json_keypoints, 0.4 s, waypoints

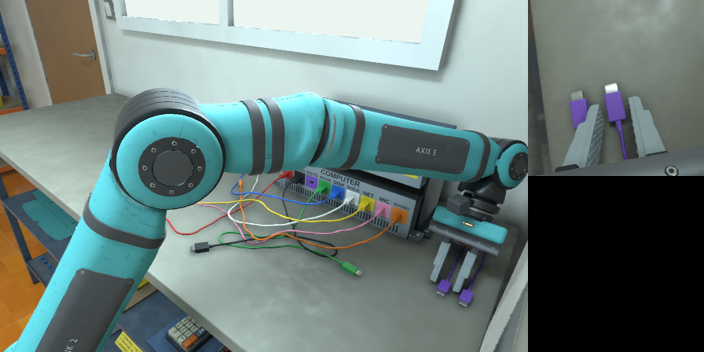R 674 -441 16, -48 0 -88, -1 100 0, 27. Base. Camera 99 -491 465, 68 57 -46, 65 -76 1
{"arm": {"points": [731.4, -441.0, 120.9, 673.9, -464.6, 15.5, 673.6, -417.2, 15.7]}, "base": [0.0, 0.0, 0.000]}

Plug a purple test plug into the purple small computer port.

{"arm": {"points": [731.3, -441.1, 120.6, 674.0, -451.4, 15.2, 673.9, -431.0, 15.2]}}
